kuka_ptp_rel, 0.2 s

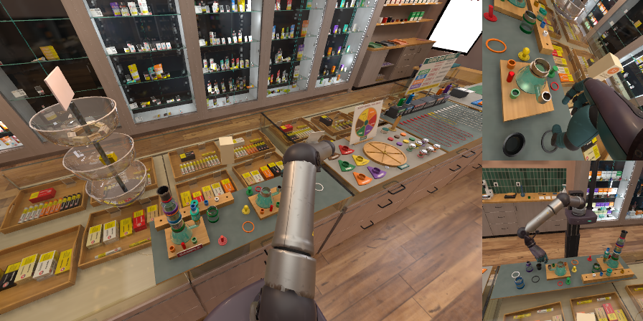R joints 38 70 -28 51 -115 -82 57, 528 -387 145, 0 1 -100, 64 77 1, 27, tips 15 18 117, 15 76 120, 6 44 66, -10 40 59, -21 40 53. Torso joints 933. Base. Camera 19 117 866, 68 -31 -67, -41 -91 0

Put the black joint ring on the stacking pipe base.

PTP_REL {A1 0.41, A2 0.94, A3 -0.03, A4 0.41, A5 3.10, A6 4.56, A7 3.96}
GRIP(38.8)
SET_thumb({thumb_x 2.4, thumb_y -6.3, thumb_z 1.2})
SET_index({index_x 0.0, index_y 7.1, index_z 1.5})
SET_middle({middle_x 0.0, middle_y -0.5, middle_z 4.1})
SET_ring({ring_x 0.0, ring_y 0.0, ring_z 1.8})
SET_little({little_x 0.0, little_y -0.5, little_z 1.7})
